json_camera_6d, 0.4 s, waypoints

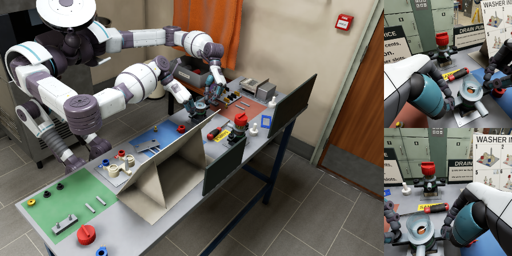R -2 -91 1463, 37 59 71, 44 56 -70, 0, tips 24 45 151, 25 70 153, 9 56 80. L 84 -146 1544, -41 87 27, -67 -49 56, 0, tips 23 -46 151, 24 -72 153, 9 -55 81. Base. Camera 915, 6 -80 -60
{"right": {"position": [-0.002, -0.091, 1.463], "rotation": [0.816, -0.576, 0.054, 0.443, 0.563, -0.698], "gripper": 0.000, "thumb": [0.024, 0.045, 0.151], "index": [0.025, 0.070, 0.153], "middle": [0.009, 0.056, 0.080]}, "left": {"position": [0.084, -0.146, 1.544], "rotation": [-0.624, -0.050, -0.780, -0.666, -0.487, 0.564], "gripper": 0.000, "thumb": [0.023, -0.046, 0.151], "index": [0.024, -0.072, 0.153], "middle": [0.009, -0.055, 0.081]}, "base": [0.000, 0.000, 0.000]}

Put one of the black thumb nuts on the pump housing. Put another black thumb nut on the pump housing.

{"right": {"position": [-0.003, -0.088, 1.465], "rotation": [0.754, -0.643, 0.136, 0.563, 0.526, -0.637], "gripper": 0.017, "thumb": [0.021, 0.032, 0.153], "index": [0.023, 0.084, 0.155], "middle": [0.008, 0.055, 0.091]}, "left": {"position": [0.085, -0.147, 1.543], "rotation": [-0.624, -0.050, -0.780, -0.666, -0.488, 0.564], "gripper": 0.017, "thumb": [0.022, -0.032, 0.153], "index": [0.022, -0.084, 0.155], "middle": [0.009, -0.054, 0.093]}, "base": [0.000, 0.000, 0.000]}
